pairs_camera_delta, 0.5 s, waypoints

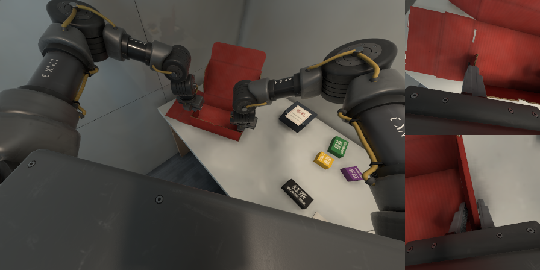R 207 -49 694, 27 15 95, 92 26 -30, 22. L -38 -131 679, 14 22 97, 92 34 -21, 0. Base. Camera 605, 0 -51 -86

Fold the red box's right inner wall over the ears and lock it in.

R: position x=+4 y=+1 z=+4 rotation rx=-0.2 ry=+1.8 rz=-0.3 grip=-7 | L: position x=+0 y=+1 z=+3 rotation rx=-0.3 ry=-0.1 rz=+0.2 | base forward=+0 left=+0 turn_left=+0.0
